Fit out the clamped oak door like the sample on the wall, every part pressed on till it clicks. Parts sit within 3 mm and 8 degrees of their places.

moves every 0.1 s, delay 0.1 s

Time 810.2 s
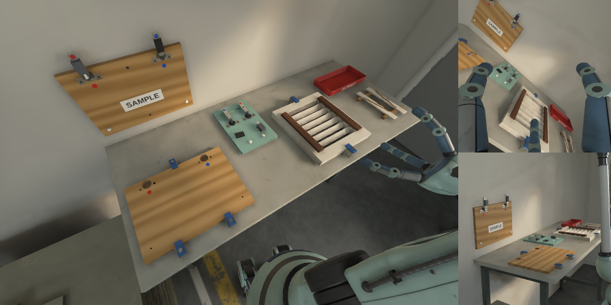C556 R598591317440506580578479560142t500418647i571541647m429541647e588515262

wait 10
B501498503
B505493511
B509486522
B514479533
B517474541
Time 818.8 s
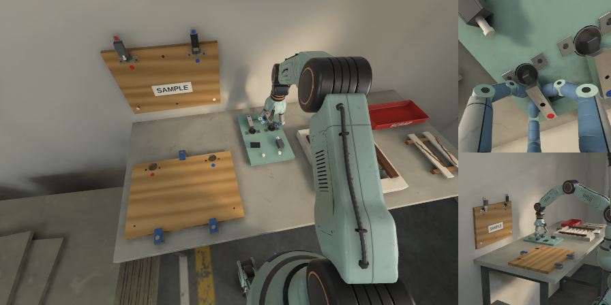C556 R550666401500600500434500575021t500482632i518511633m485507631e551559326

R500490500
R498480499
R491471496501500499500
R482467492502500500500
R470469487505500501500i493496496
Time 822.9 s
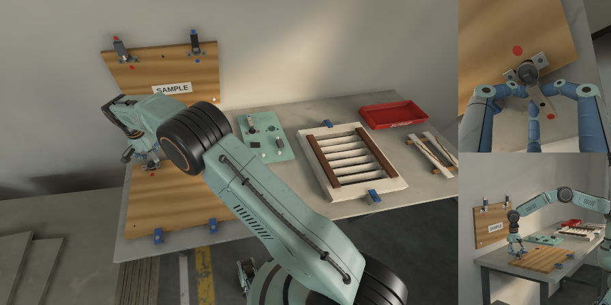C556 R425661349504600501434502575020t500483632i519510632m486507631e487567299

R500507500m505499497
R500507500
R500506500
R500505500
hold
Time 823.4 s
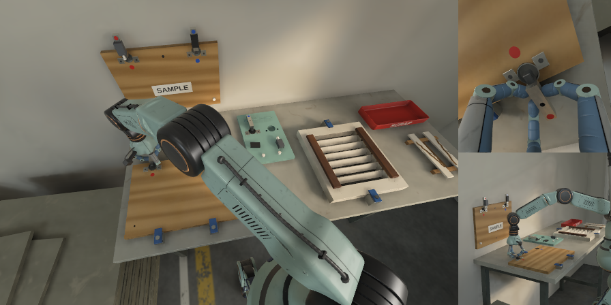C556 R425665349504600501434502575020t500483632i519510632m486506631e487569300

hold
R500501500t500502499i494496497m504500498
R500500500t500501499i498499499m501500499
Rt500499500i501500500m499501500
R500500499500501500500
R500497496498507500500t500497500i502501500m498502500
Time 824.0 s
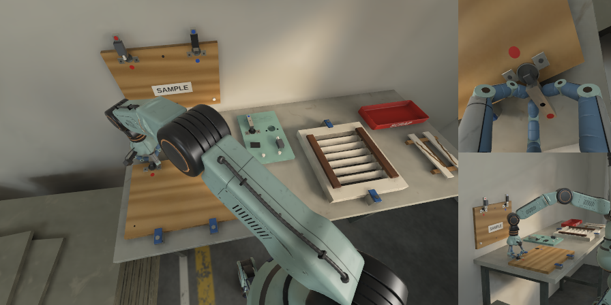C556 R425665349503600501434502575021t500483631i520511632m485506631e487569300

R500495491496514499500t500495500i504502500m496503500
R501495483496518499500t500487501i510506501m489507501
R501497476496518499500t500487501i507504500m490507501
R502499474495518499500t500493501i502502500
R501502477495517499500m497503501
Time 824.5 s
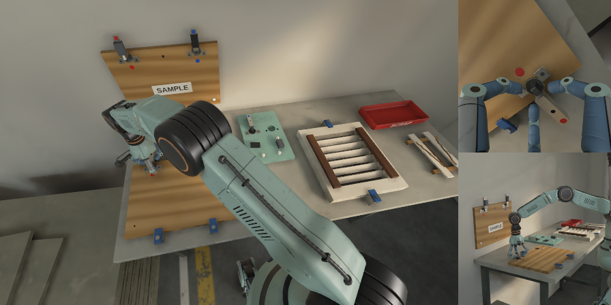C556 R426664341504600493457508590045t500469632i528516633m476513632e487566299

R501503485495517499500t500501500
R501505491495516499500
R501509497496510499500
R500512499
R500512500
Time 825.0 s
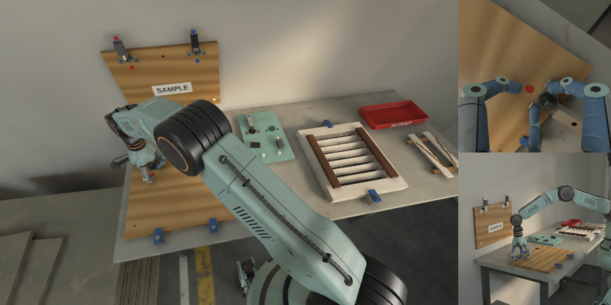C556 R426666335503599485482516597045t500469632i526514632m474514632e487565298

R500514499500500500500
R500517499
R500518498m500503504
R501518498i501504504m500504505
Ri501505505m500505506
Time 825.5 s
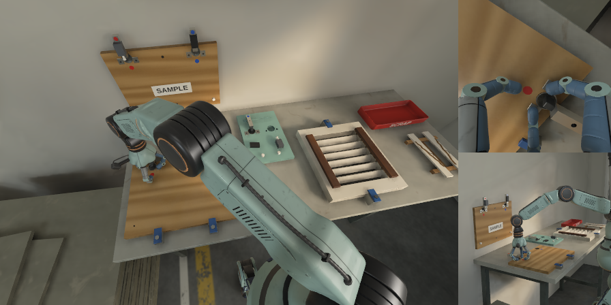C556 R425667335502599487482513597044t500469632i526513629m473513629e486566299

Ri501505506m500506507
Ri501506507m500506508
R500516498t500497503i505509510m496509511
R500508498i506510510m495510511
R501498499t500503499i499504505m501504506
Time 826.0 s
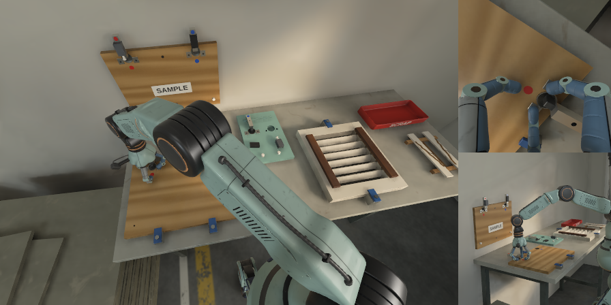C556 R425667335502599487482513598045t500468634i526514631m474514631e486565299

R505485502498499500500t500504497i498500500m502500500
R511472507500498501500t500506496i494495495m506496495
R523463513504497504500t500505498i492493494m508494494
R534466518508495507500t500500501i501499500m499499500
R540471523512494509500
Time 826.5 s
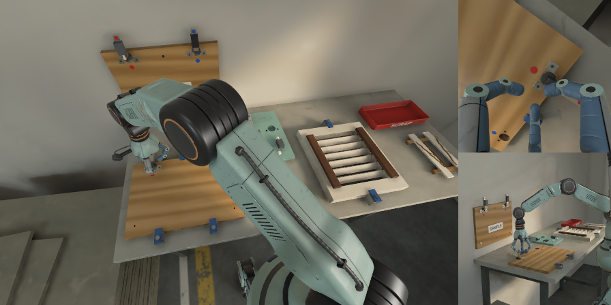C556 R433654339499600490478509597032t500474631i520511630m480512630e493554297

R542478524515494509500i504503502
R543485524516494508500
R544489524516493507500
R545493525516494505500
R545496526516494503500
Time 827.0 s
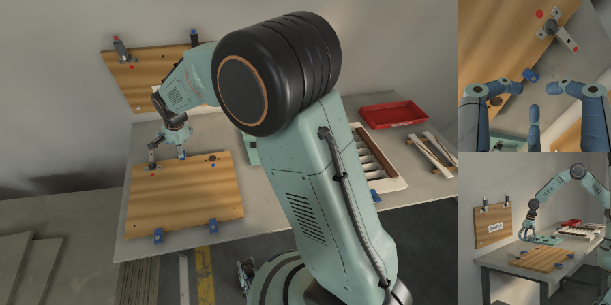C556 R456644353482597517468477592040t500472633i524514632m476513633e513532293

R545498527513494500500
R547499529510494498500
R547500529505495495500
R548501530501495492500
R548502530496494490500
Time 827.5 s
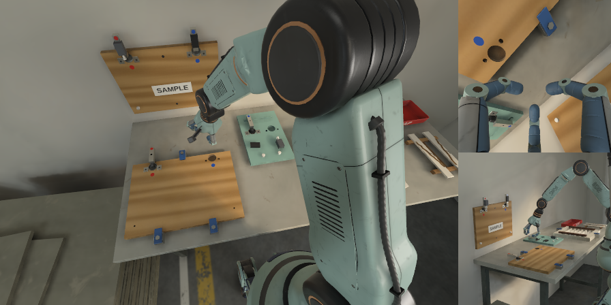C556 R482643369481593532457463582040t500472633i524514632m476513633e526526293

R547502530493494490500
R546503530491494490500
R546506530489493491500
R546510530488493492500
R545514529489493493500
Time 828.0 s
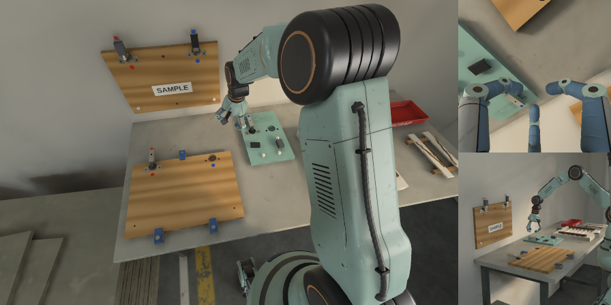C556 R508646385494599515442485580040t500472633i524514632m476513633e533534305

R543519527490494495500
R539524524492495497500
R526524516496497498500
R514521509
R505512503
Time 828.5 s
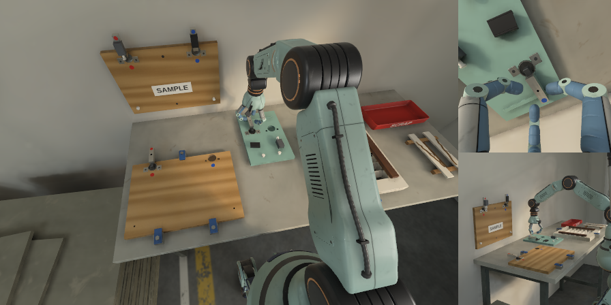C556 R527657396500600500434500575040t500472633i524514632m476514633e539551320

hold
hold
hold
R500504500
R500508500
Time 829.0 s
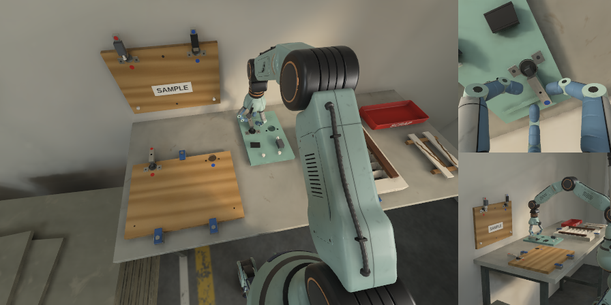C556 R527659397500600501434500575040t500472633i524514632m476514633e540553322

R500510500
R500511500
R500511500
R500510500t500502500m501500500
R500508500t500504499i497498499m504498499
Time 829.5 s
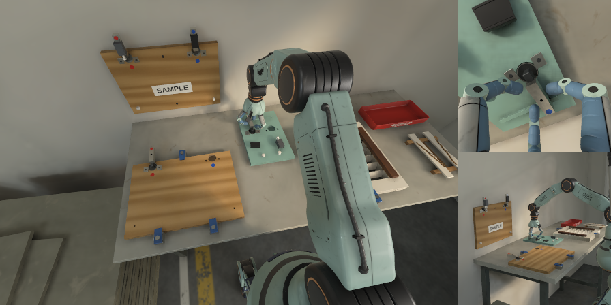C556 R527664397500600501434500575040t500472633i524514632m476514633e540556323

R500505500t500501500i500499500m501500500
Rt500502499i497498499m503499499
Rt500500501i500500501m499500500
Rt500504500i496498500m504498500
hold
Rt500504500i496498500m504498500
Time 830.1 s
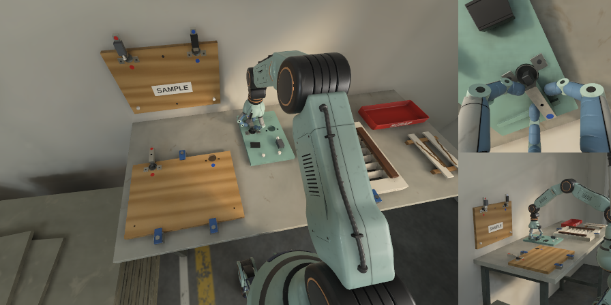C556 R527666397500600500434500575034t500475633i522512632m479512632e540557324

Rt500503500i496498500m504498500
Rt500503500i496498500m504498500
Rt500503500i501500500m499500500
Rt500504500m499501500
Rt500504500
Rt500500499i497498499m502499499
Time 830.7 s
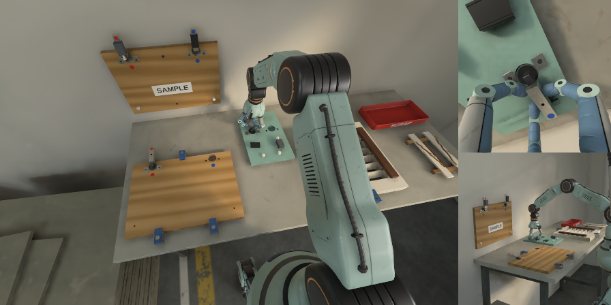C556 R528666397500600501434500575026t500481633i520511633m482510633e540557324

Rt500501497i494497497m505497497
Rt500501498i495497498m504498498
hold
R500500500i495497498m503499499
Rt500503498i495497497
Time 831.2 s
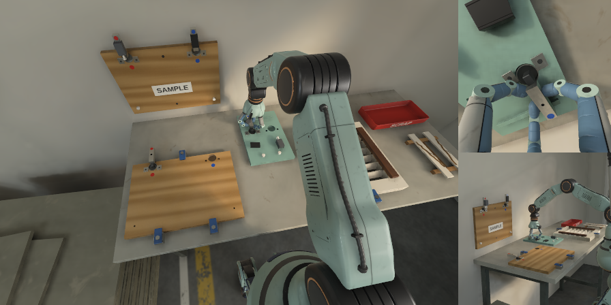C556 R527666397500600501434500575023t500481632i518511633m484509631e540557324

hold
hold
R500490500
R499478499i495496497m503500499
R492468493503501501500
R484465485508501502500
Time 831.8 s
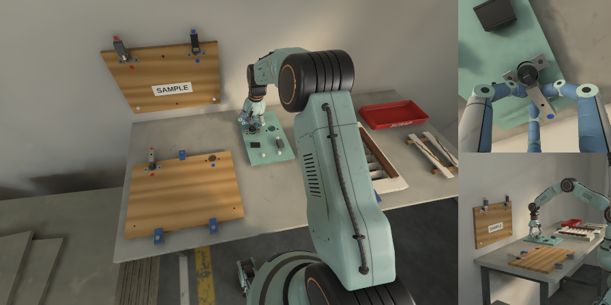C556 R527662397500600501434500575022t500481632i518510632m484508631e540554322

R474467474513500503500i494496496m504500498
R465474466515500505500t500504498i493495496m505499498
R460484462511499505500
R460493463505499504500
R459500464497500501500
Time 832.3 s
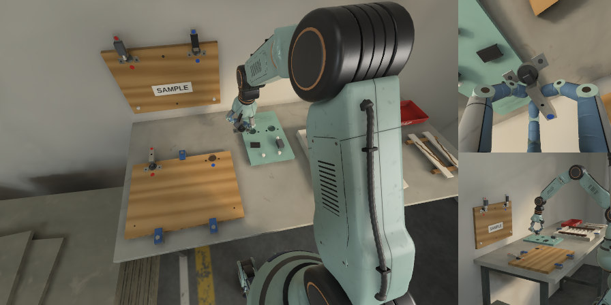C556 R512647383494597522435480573021t500482632i518510632m485507631e536532305

R459506465489500498500
R459515466485500496500
R464521471486500495500m505500498
R476523480491500496500
R488521489495500498500
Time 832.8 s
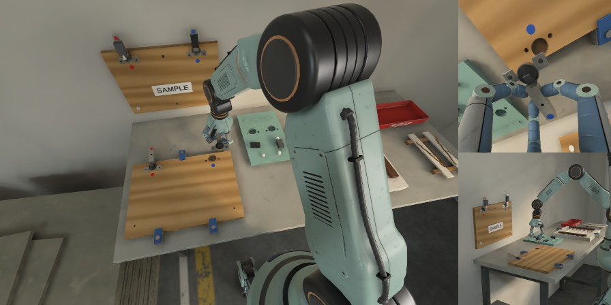C556 R491652363498600506435494576021t500482632i519510632m485507631e525534302

R496513495
R499504499
hold
hold
R495501500501499499500
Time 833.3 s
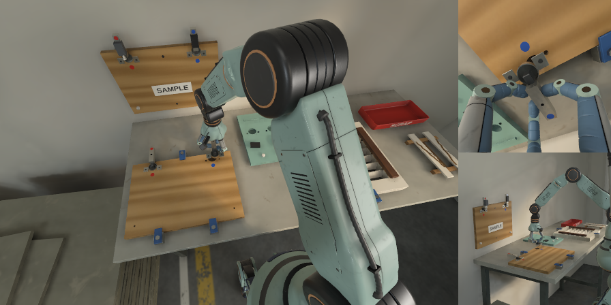C556 R488658360500600501435499576021t500482632i519510632m485507631e521537304

R491503499501499497500i493495495
R491505499
R494507499
R497507500
R499506500
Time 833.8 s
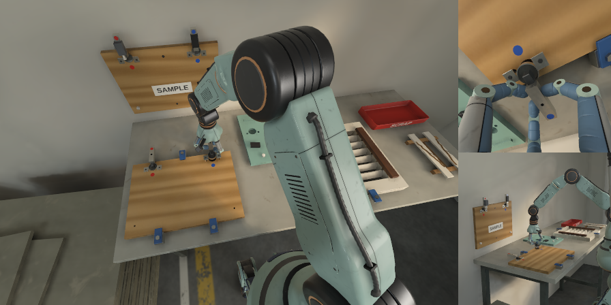C556 R484660360503600502434500575021t500482632i519509632m486507631e519540305

R500506500
R500507500
R500507500m504501498
R500507500
R500506500
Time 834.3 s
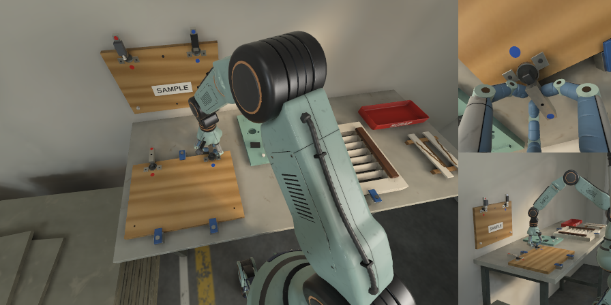C556 R484664360503600502434500575021t500482632i519509632m486507631e517542306

R500505500
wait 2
Rt500502499i494496497m503501499
R500500500t500501500i498499500m501500500
Rt500499500i501500500m499501500
R500499499500501500500
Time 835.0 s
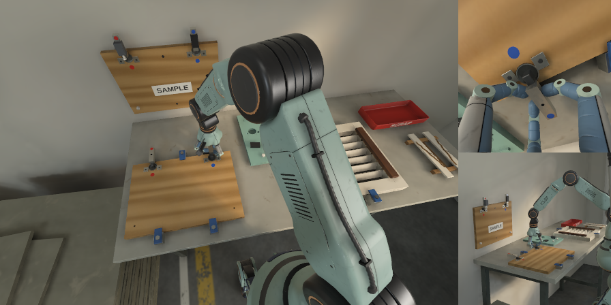C556 R484666360503600502434500575021t500482631i519510632m486507631e517543307

R500497495498507499500t500497500i502501500m497502500
R500495491496514499500t500495500i504502500m496503500
R500495483495517499500t500488501i509506502m490506501
R501497477495518499500t500489501i506504500m491506501
R502500475495518499500t500494501i502502500
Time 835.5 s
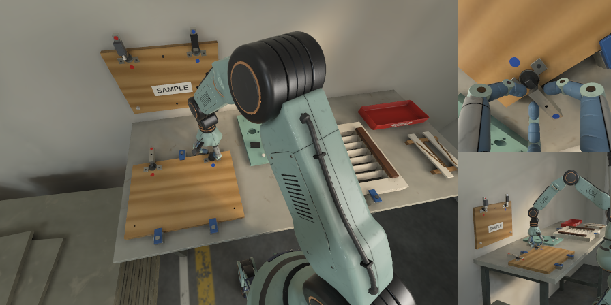C556 R484664356504600497448505585034t500476632i524513633m480510632e517541305

R502502477494518499500
R501503484494517499500i499500500
R501505491495516499500
R501509496497510499500
R500512499
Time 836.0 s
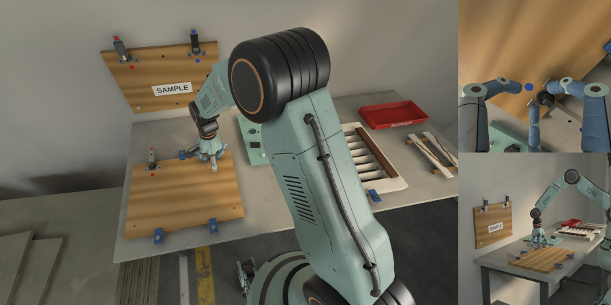C556 R485665345503599486479514597045t500469633i526515633m474515632e517540305

R500512500i500501501
R500514499499500500500m500502502
R500516499
R501517498i501504505m500503505
R501517498i501505506m501505506
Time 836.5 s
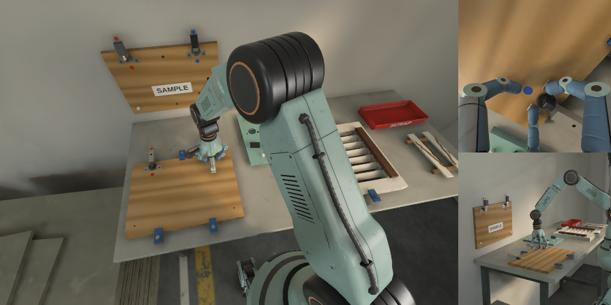C556 R484667346502599487482514597043t500469633i526512629m473512629e516542306

Ri501506507m500505507
Ri501507508m500506508
Ri501508508m500507508
R500516498t500498501i504510509m498509509
R500508498i504511509m497510509
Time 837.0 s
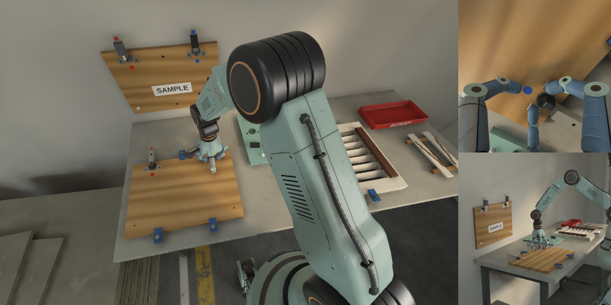C556 R484667346502599488482512598043t500469633i526512630m473512629e516541306

R501497498t500499500i502507506m499506506
R504484500499502500500t500503498i498501501m502500501
R509471504502506501500t500502499i500499499m500499499
R520464506509514503500
R531465507515522505500
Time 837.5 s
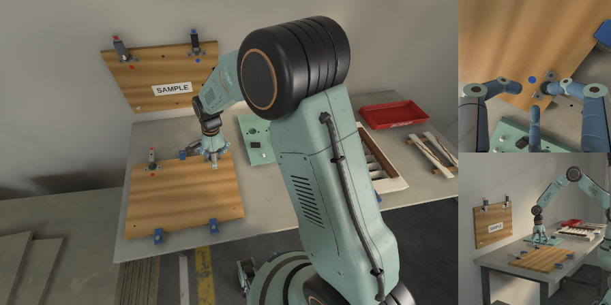C556 R488657346501600490489510599044t500470632i526515633m475515633e520536302

R537472509517526507500
R540479511518526509500
R543485512517526509500
R546489512515527508500
R549493514509528507500
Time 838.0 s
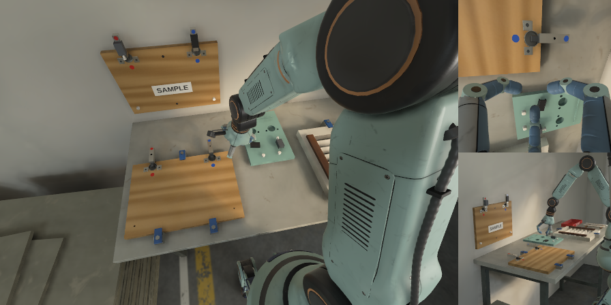C556 R509645353489596525538481590044t500470633i526515633m474515633e537519287

R550497516502528505500
R551502518494529503500
R552506519488529502500
R551510519485529501500
R548514517484528500500
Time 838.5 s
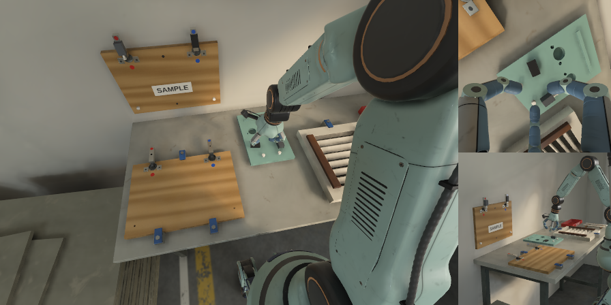C556 R537645362496597522581490558044t500470633i526515633m474515633e546519289

R544521516485527500500
R539526514487524500500
R526526509492515500500
R514522505497507500500
R505513501
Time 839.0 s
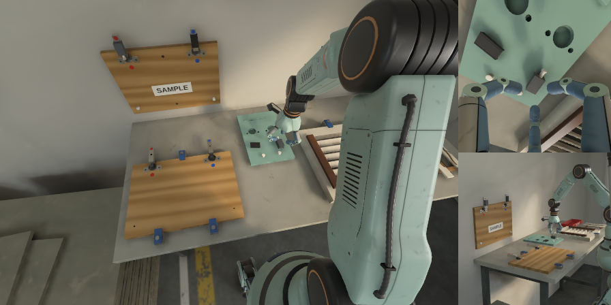C556 R556657368500600500597500522044t500470633i526515633m474515633e553532306

hold
hold
hold
R500504500
R501507500
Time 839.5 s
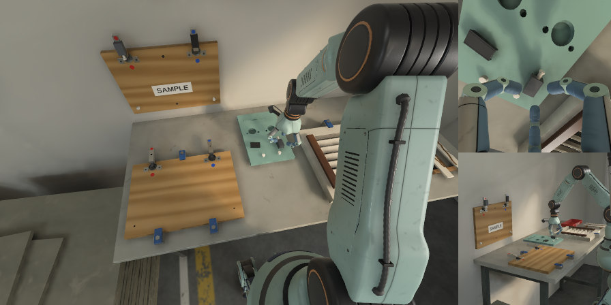C556 R557659369500600501598500522044t500470633i526515633m474515633e554534308

R501510501499500500500
R501511501
R500510500
R500510500t500502500i498499499m501499499
R500508500t500499500i497498498m503498498
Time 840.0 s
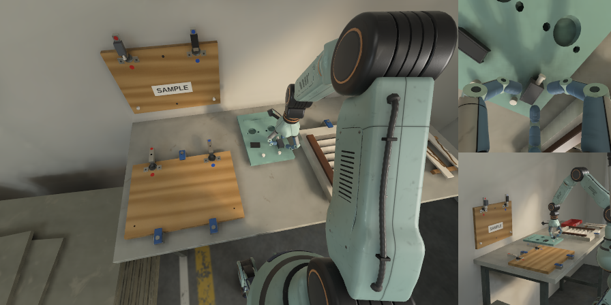C556 R557665369500600500598500522044t500470633i526515633m474515633e554537311

R500505500t500502500i499499500m501499500
hold
hold
Rt500505500i496498500m504497500
hold
Rt500504500i496498500m505497500
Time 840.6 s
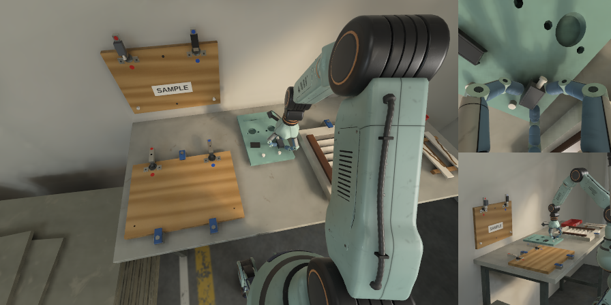C556 R557667369500600500598500522039t500473632i524514633m476514633e554538312

Rt500499500i499500500m501500500
Rt500500499i497498498m503498498
Rt500503497i494496496m506497496
Rt500505497i494496496m507496496
Rt500504498i497498498m504497497
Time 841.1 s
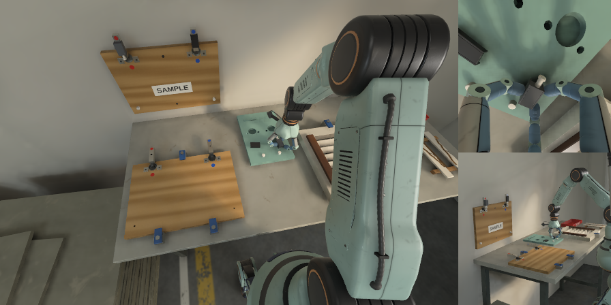C556 R557667369500600500598500522031t500475632i519512631m480512632e554538312

Rt500504499i500498501m502496499
Rm502495499
hold
R500498500m502495498
R498489500500499500500
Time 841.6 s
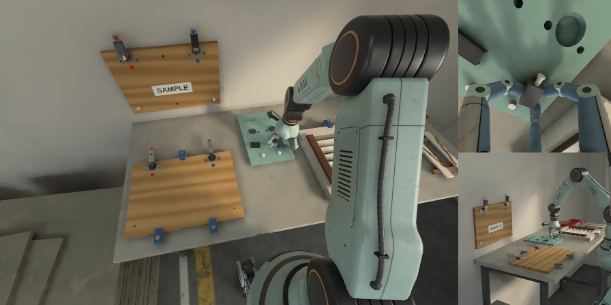C556 R557667369500600500598500522029t500475632i518511632m481512632e554538312

R495478499501497500500
R483469497502491500500
R470465496504484499500
R461469495506476499500t500505498m501494498
R458477494508471499500
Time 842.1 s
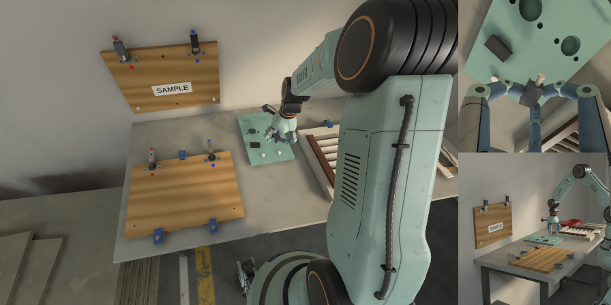C556 R550654368500600503594498535029t500475632i518511632m481512632e550530304

R456483494509469499500t500506497i500497499m502494497
R456487494509469499500i499497499m503494497
R455491494509469499500m504493497
R453493493510469498500
R454496493510470498500
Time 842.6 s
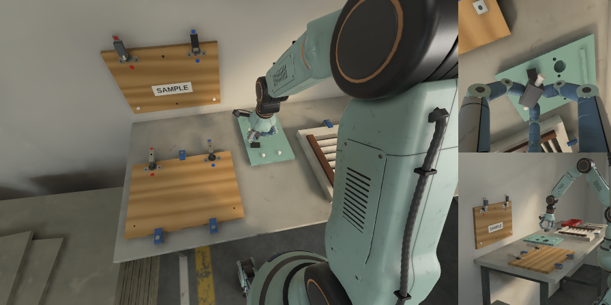C556 R526645365496598520559486579029t500475632i517511632m481511632e542522293

R454498493510469498500i500496499
R454499494510470497500
R453500494509469496500
R451500494507469495500
R451500495505469494500
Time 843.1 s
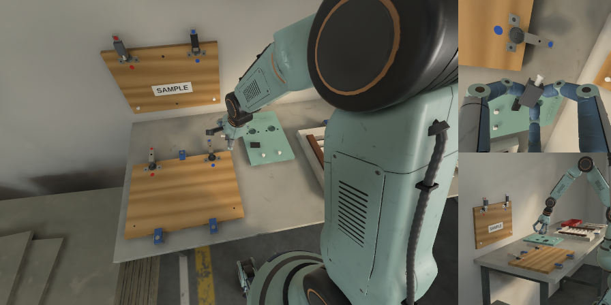C556 R500644362487594533505468595029t500475632i518510632m481511632e535521289

R451500495503468494500t500504498i502498500m501496498
R452500495501469495500m502496498
R451500495499468495500t500505498m501496498
R451500495498467495500t500506497i501498500m502496498
R451501495498467496500
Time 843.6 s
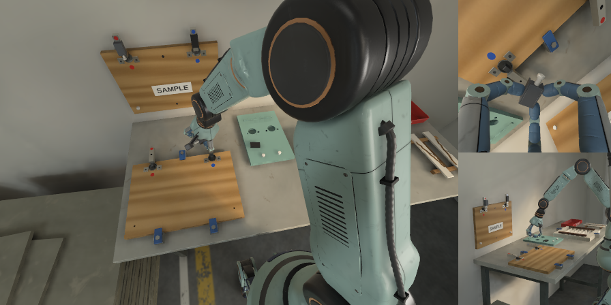C556 R474643359479594526448466579030t500475632i519510632m481511632e525525291

R451502496498467497500
R452504496498467497500
R452506496498467498500
R452508496499467498500
R452510496500468499500t500506497i499497499m502495497
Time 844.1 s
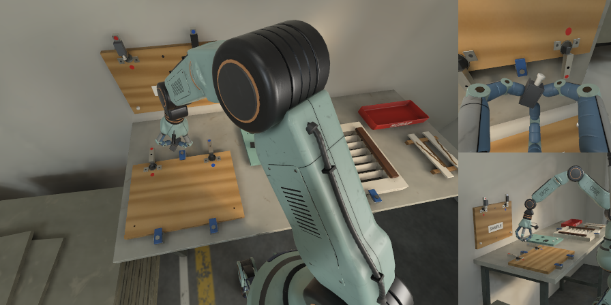C556 R447645356475596507410474534030t500475632i519510632m481511632e512537297

R454514496500473500500i500498499m502495498
R457518496501479500500t500505497
R469520497501488500500t500505498
R482518498501495501500
R493510500i501498500m501496498
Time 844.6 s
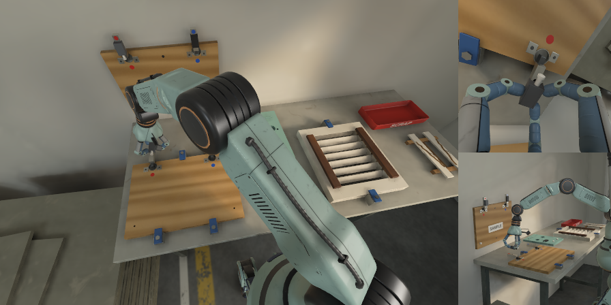C556 R424653353476597496403476492030t500475632i519510632m481511632e497556302

R499503500
hold
Rt500506497
R500500500
R499505500499499501500
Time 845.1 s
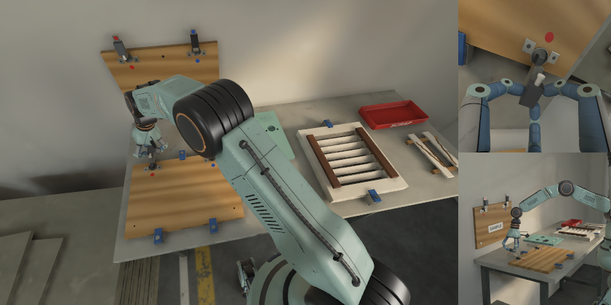C556 R422656353475597496404475490030t500475632i519510632m481511632e496558302

R499509499
R499510500
R499508500
R498504499
R497501499500500499500
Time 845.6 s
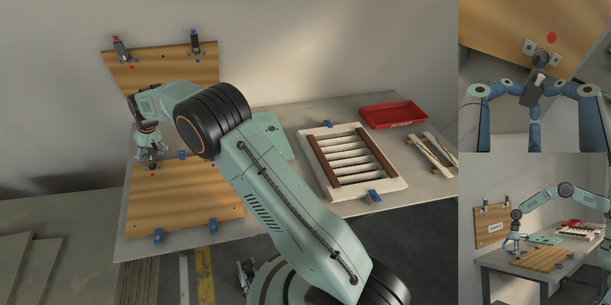C556 R422660353474596495404474490030t500475632i519511632m481511632e495560303

R496501499500500494500t500504498i500498500
R496503499502500489500t500505498i499497499m502495498
R497504499503500486500i498497499m503494498
R498504499503500486500t500506497i498497498
R498504500502500489500
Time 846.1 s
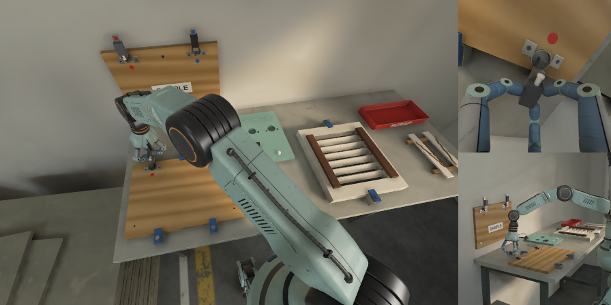C556 R421661353488599497401488489030t500475632i519510632m481511631e490566302

R500503500502500493500
R500501500501500497500
Rt500506498i500498500m502496498
Rt500505498i501498500
Rm501497499
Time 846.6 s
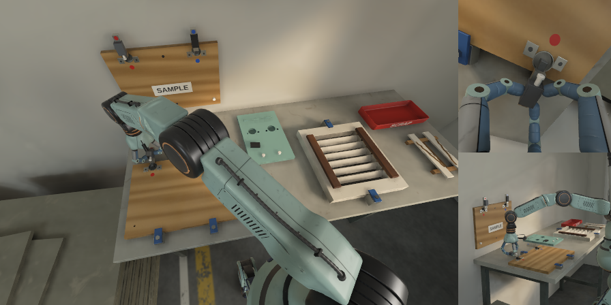C556 R421662352499600499401499489030t500475632i519510631m481511632e486573301

Rt500504498i500499500m501497499
Rt500501500m500499500
Rt500499500i501500500m499500500
Rt500497500i503502500m497501500
Rt500497500
